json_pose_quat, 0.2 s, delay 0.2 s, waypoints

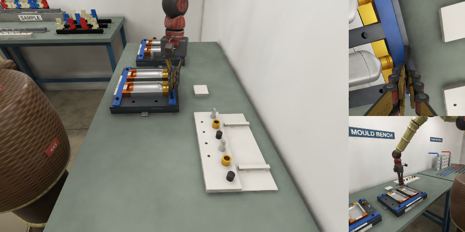R 569 295 84, -1 -10 -100, 100 -9 0, 4. Camera 629 -334 481, -7 74 -67, 100 9 -1
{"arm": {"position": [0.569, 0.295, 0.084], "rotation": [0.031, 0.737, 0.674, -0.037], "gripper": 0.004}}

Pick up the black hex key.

{"arm": {"position": [0.574, 0.291, 0.085], "rotation": [0.014, 0.807, 0.591, -0.013], "gripper": 0.000}}
